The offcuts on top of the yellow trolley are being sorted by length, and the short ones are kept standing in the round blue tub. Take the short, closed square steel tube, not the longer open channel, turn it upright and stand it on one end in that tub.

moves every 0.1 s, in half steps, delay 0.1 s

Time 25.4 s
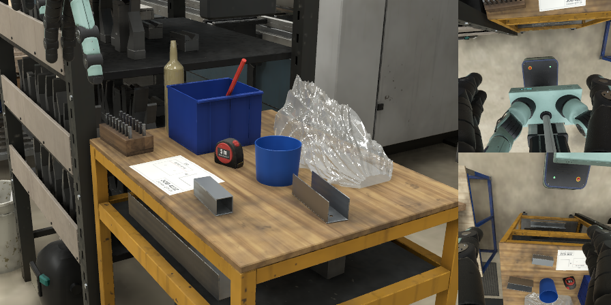C520 R434553506500600500449500586152t500408677i515590678m485590678e367518460 L392542596500600500551500414152t500592677i515409678m485409678e314517598

hold
R509506505501504502500t500504500i500497500m500497500
R523514509503512505500t500507500i500493500m500493500
R543526517502522509500t500510500i500490500m500490500
R558536523504532514500t500510500i500490500m500490500
R567544528506536516500t500509500i500490500m500490500
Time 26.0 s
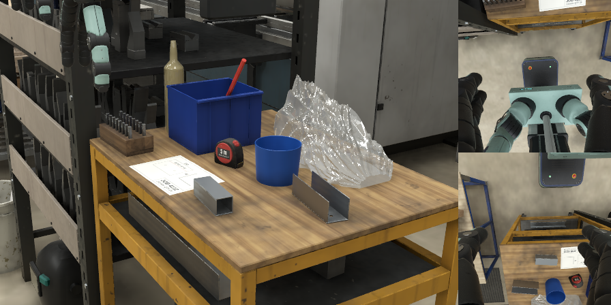C520 R440557509495600502459497591141t500417677i515581679m485581679e371518463 L391542596500600500551500414152t500592677i515409678m485409678e314517598

R569546526506538516500t500507499i500490499m500490499
R569546526506538516500t500506499i500490499m500490499
R567546528506538516500t500506500i500490500m500490500
R566548529506536514500t500507500i500490500m500490500
R565550529506536514500t500508500i500489500m500489500
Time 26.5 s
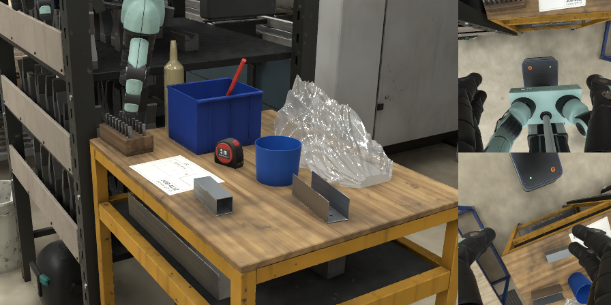C520 R458569516481598510493488599114t500429677i515565678m485565678e389522476 L392542596500600500551500414152t500592677i515409678m485409678e314517598

R565550527506538514500t500508500i500488500m500488500
R565550527506538516500t500508500i500488500m500488500
R563552528506538516500t500508500i500495500m500495500
R560554530506538514500t500509500i500495500m500495500
R558554529506538514500t500509500i500497500m500497500
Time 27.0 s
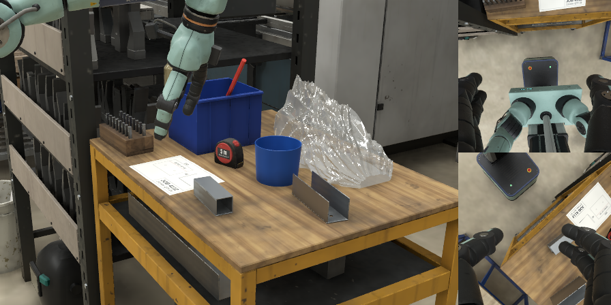C520 R474582524472593522528486595087t500441677i515551678m485551678e408534486 L392542596500600500551500414152t500592677i515409678m485409678e314517598

R556556529506538514500t500509500i500497500m500497500
R556558529506538516500t500504500i500493500m500493500
R552560529506538516500t500501500i500499500m500499500
R549562531506538514500t500501500i500499500m500499500
R545564532506538514500t500502500i500502500m500502500
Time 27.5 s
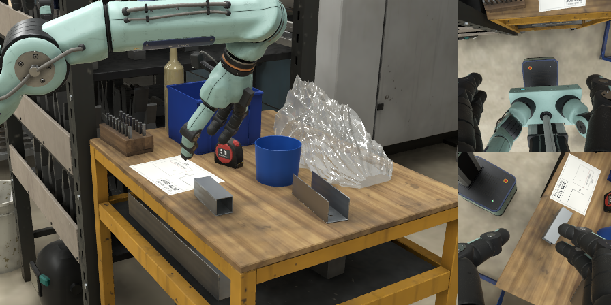C520 R488598532468588536560489579073t500450677i515545678m485545678e423549491 L392542596500600500551500414152t500592677i515409678m485409678e314517598

R539568530506538514500
R535572531506538514500t500501500
R525570530506536514500
R513566527507534512500
R506554523505528510500
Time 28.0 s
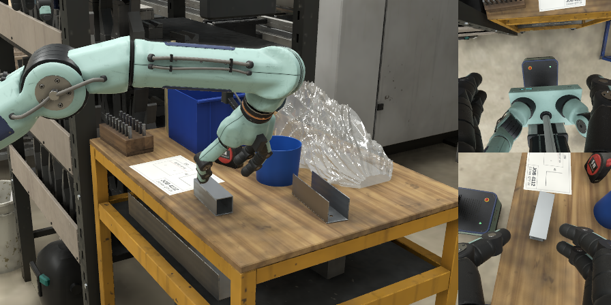C520 R497616541470581550583497555073t500451677i515547678m485547678e430559492 L392542596500600500551500414152t500592677i515409678m485409678e314517598

R499540516504522507500
R497524510501514504500
hold
hold
hold
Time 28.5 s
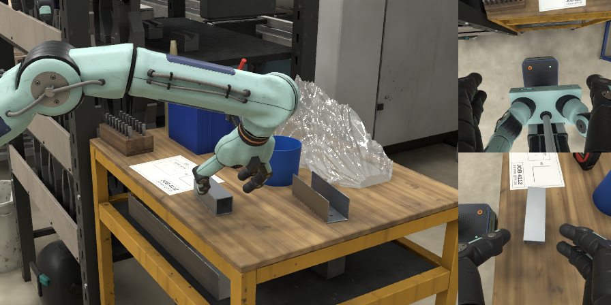C520 R497623544473579555590501543073t500451677i515547678m485547678e429557491 L392542596500600500551500414152t500592677i515409678m485409678e315517598

hold
R496520507t500502500i500498500m500498500
R494540515t500506500i500494500m500494500
R493546519t500509500i500491500m500491500
R494538515t500511500i500489500m500489500e499500512
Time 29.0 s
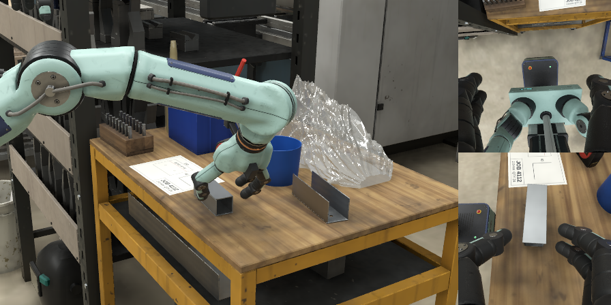C520 R496629546473579555590501543066t500455677i515544678m485544678e429557492 L392542596500600500551500414152t500592677i515409678m485409678e315517598

R493528509t500511500i500489500m500489500
R496518505t500511500i500488500m500488500
Rt500511500i500488500m500488500
Rt500503499i500498499m500498499
Rt500510497i500494498m500494498
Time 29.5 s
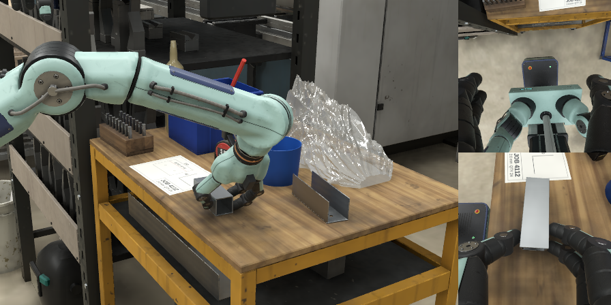C520 R495634547473579555590500543037t500470677i515529679m485529679e429558493 L392542596500600500551500414152t500592677i515409678m485409678e314517599

Rt500518493i500487495m500487495
R500500500t500523492i500483495m500483495
Rt500521492i500483495m500483495
Rt500522492i500482495m500482495
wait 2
R498488506491498493500
R497474512482496484500
R494460521472490475500
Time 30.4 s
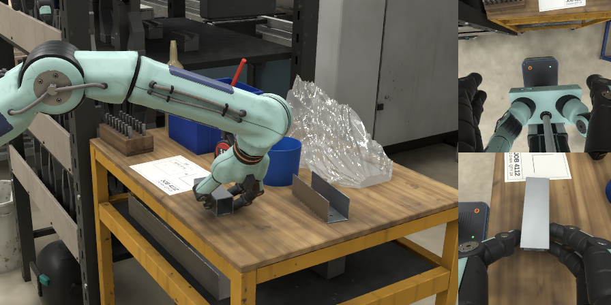C520 R495634548474580554590500543034t500472676i515528678m485528678e428557494 L392542596500600500551500414152t500592677i515409678m485409678e314517599

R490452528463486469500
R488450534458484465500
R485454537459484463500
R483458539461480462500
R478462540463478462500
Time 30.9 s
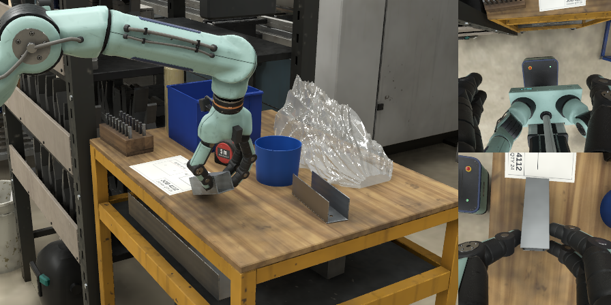C520 R494625553492596528584492553034t500472676i515528678m485528678e415543506 L392542596500600500551500414152t500592677i515409678m485409678e314517598

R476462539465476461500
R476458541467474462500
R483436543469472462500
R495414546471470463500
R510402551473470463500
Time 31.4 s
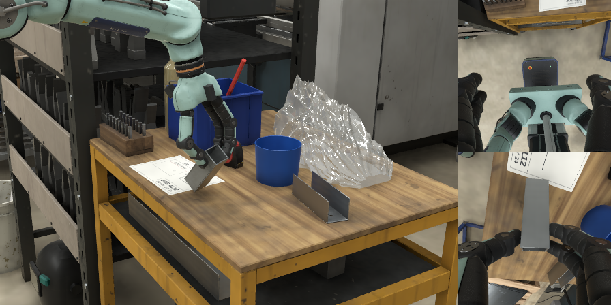C520 R489612564526596497564485575034t500472676i515528678m485528678e397532517 L392542596500600500551500414152t500592677i515409678m485409678e315517598

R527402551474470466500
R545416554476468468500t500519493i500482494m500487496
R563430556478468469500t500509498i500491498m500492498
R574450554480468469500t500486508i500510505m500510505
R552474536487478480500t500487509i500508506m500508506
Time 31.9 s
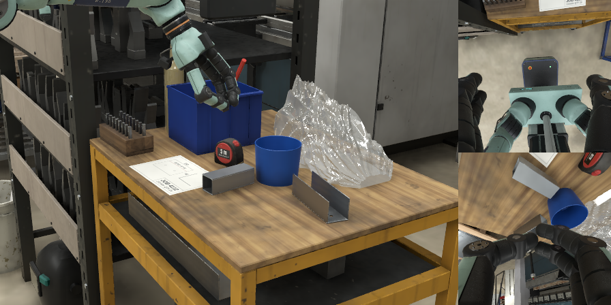C520 R498589577556582490536487593000t500495668i515510672m485509672e391533528 L392542596500600500551500414152t500592677i515409678m485409678e314517599

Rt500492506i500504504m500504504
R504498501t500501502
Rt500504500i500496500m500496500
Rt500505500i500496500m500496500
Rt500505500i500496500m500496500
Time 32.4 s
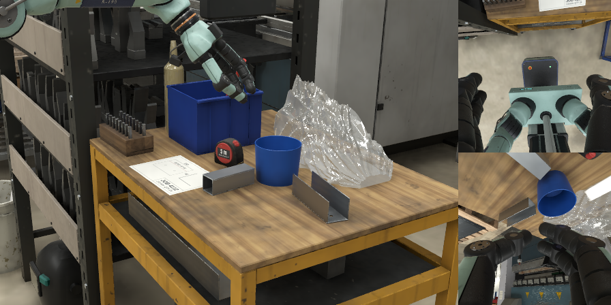C520 R505585582564577491526490596007t500485677i515515678m485515678e392536531 L392542596500600500551500414152t500592677i515409678m485409678e314517599

Rt500504500i500496500m500496500
Rt500498500i500500501m500500501
R495504496500496500500t500493500i500505500m500505500
R486514492498488499500t500489500i500509500m500509500
R477522485498480501500t500488500i500511500m500511500
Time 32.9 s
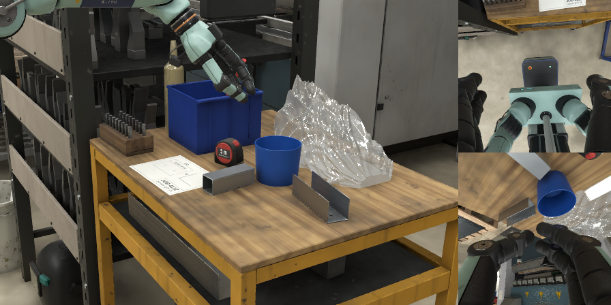C520 R505586582564577492525490596003t500487676i515513678m485512678e392535530 L392542596500600500551500414152t500592677i515409678m485409678e314517599

R472528482498474501500t500488500i500511500m500512500
R470532481498472501500t500489500i500511500m500512500
R468536482496472501500t500489500i500511500m500512500
R468536482496472501500t500489500i500512500m500511500
R470536483498472501500t500489500i500512500m500511500
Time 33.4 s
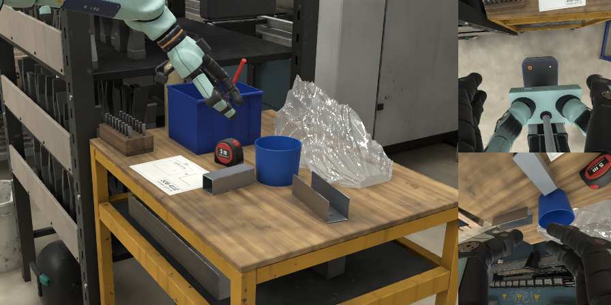C520 R498593577564577503503493600038t500469677i515529678m485530678e387526517 L392542596500600500551500414152t500592677i515409678m485409678e314517599

R472538482498472501500t500490500i500511500m500511500
R474538482498472501500t500493500
R475540485498470501500m500504500
R475542487498470501500
R477542485498472501500
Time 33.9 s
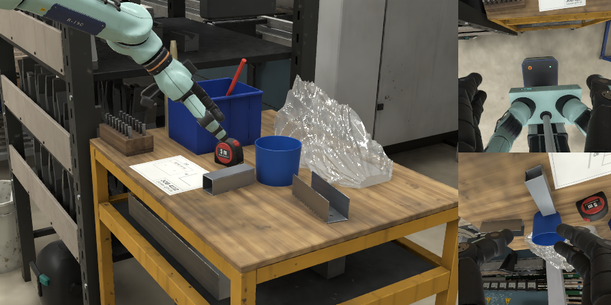C520 R490603574561577518477496597065t500456677i515543678m485543678e386522504 L392542596500600500551500414152t500592677i515409678m485409678e314517599

R481542488498472501500
R484546491496472501500
R490548493496472501500
R495546496498474501500
R501542498498476501500
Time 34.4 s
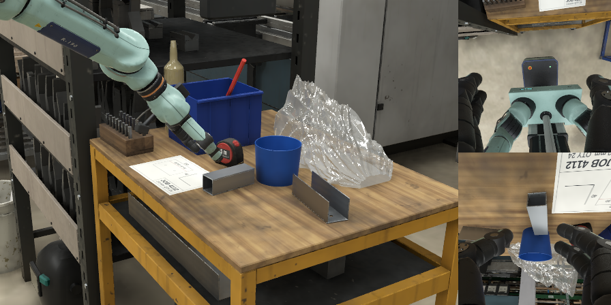C520 R486615571555578530453499588065t500455677i515543678m485543678e389522496 L392542596500600500551500414152t500592677i515409678m485409678e314517599

R502534501498480501500
R503524503499484502500
R503514503500490500500
hold
hold
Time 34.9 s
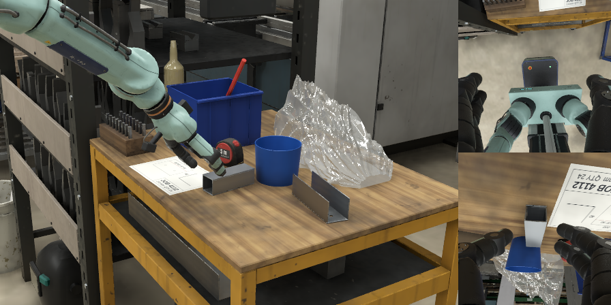C520 R486623572549579537440500580065t500455677i515543678m485543678e395525493 L392542596500600500551500414152t500592677i515409678m485409678e314517599

hold
hold
R507522504t500502500i500498500m500498500
R514542510t500505500i500495500m500495500
R515548513500502500500
